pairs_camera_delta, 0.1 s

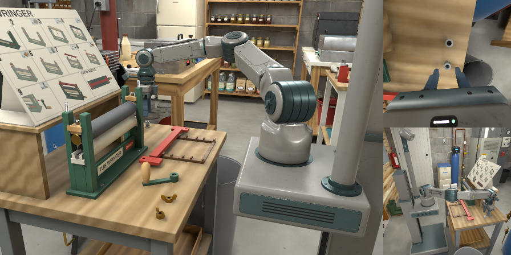R -185 -65 1327, -2 94 34, 10 -33 94, 40. Base. Camera 461, 2 -94 -34

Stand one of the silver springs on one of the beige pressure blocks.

position x=-1 y=+25 z=+10 rotation rx=+0.0 ry=+0.5 rz=+0.1 | base forward=+0 left=+0 turn_left=+0.0
